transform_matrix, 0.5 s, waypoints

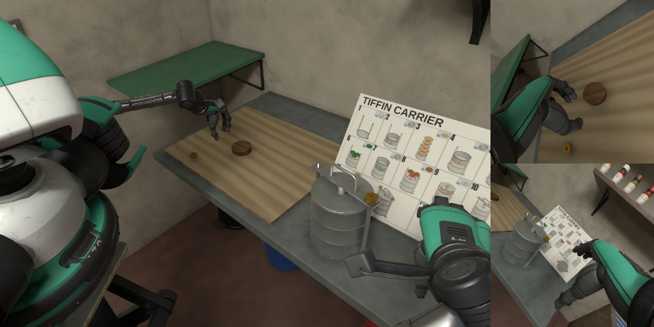R 650 38 278, 8 38 -92, 20 90 39, 96, tips 15 -12 123, 21 106 124, 4 106 125, -13 107 122, -28 104 102. L 188 624 113, 1 4 -100, -34 -94 -4, 40, tips 15 -19 124, 24 -74 126, 6 -75 126, -10 -40 66, -21 -39 59. Base. Camera 483 -313 706, -19 78 -60, 98 16 -10
right matrix: -0.977 0.197 0.082 0.650 0.213 0.901 0.378 0.038 0.000 0.386 -0.922 0.278; gripper: 0.096; thumb: 0.015 -0.012 0.123; index: 0.021 0.106 0.124; middle: 0.004 0.106 0.125; ring: -0.013 0.107 0.122; little: -0.028 0.104 0.102
left matrix: 0.939 -0.343 0.013 0.188 -0.344 -0.938 0.037 0.624 0.000 -0.039 -0.999 0.113; gripper: 0.040; thumb: 0.015 -0.019 0.124; index: 0.024 -0.074 0.126; middle: 0.006 -0.075 0.126; ring: -0.010 -0.040 0.066; little: -0.021 -0.039 0.059
base: 0.000 0.000 0.000

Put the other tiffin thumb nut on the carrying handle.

right matrix: -0.977 0.197 0.082 0.651 0.213 0.901 0.377 0.038 0.001 0.386 -0.923 0.278
left matrix: 0.972 -0.235 0.008 0.072 -0.235 -0.971 0.032 0.615 0.000 -0.033 -0.999 0.058; ring: -0.009 -0.040 0.066
